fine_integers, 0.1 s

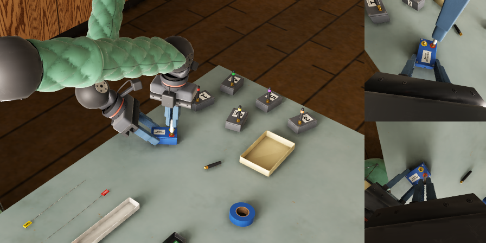R 800 -147 874, 0 0 -100, 93 -36 0, 7. L 755 -134 819, 77 -1 -64, -1 -100 0, 44. Camera 749 -1383 1879, 5 77 -63, 100 -2 5
80015,-14701,87438,-25917,-17739,-7,712,75452,-13442,81880,28412,-140,13254,4408

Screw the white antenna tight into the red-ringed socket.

79979,-14764,87465,-25908,-17726,0,1812,75431,-13441,81822,28435,-113,13229,3426
